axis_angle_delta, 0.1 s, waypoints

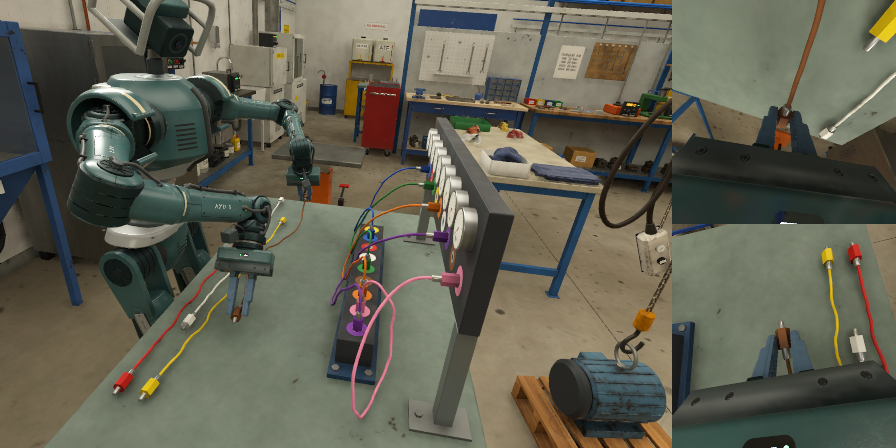R 377 -370 66, 5 -63 -77, -100 -10 1, 19. L 366 290 60, 3 38 -92, -99 -11 -8, 19. Base. Camera 633 -965 562, -11 90 -42, 99 15 7

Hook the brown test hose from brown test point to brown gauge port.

right position: 3.3 -0.9 3.0; rotation: 0.14 0.21 0.97 6.2; gripper: 0.0
left position: 2.7 -5.5 2.4; rotation: -0.71 -0.48 0.51 8.8; gripper: 0.0
base: 0.0 0.0 0.0
